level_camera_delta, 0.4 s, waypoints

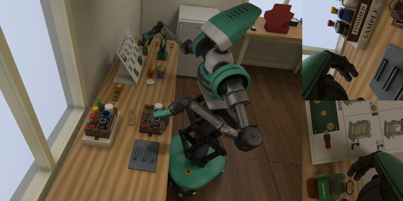R 3 947 1860, -24 90 36, -82 1 -57, 42, tips 15 19 124, 24 76 126, 6 76 125, -10 40 66, -22 40 59. L 75 868 769, -19 88 -43, 92 0 -40, 38, tips 15 -20 124, 23 -73 125, 6 -73 125, -10 -40 66, -22 -39 59. Base. Camera 1061, 3 66 75, 100 -5 0

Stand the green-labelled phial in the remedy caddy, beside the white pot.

R499506499501501501499t500500499i499499499m500499500r500500500l501500500 L500500500500500500499t500500500m500501500r500500499l500500499 B500500500
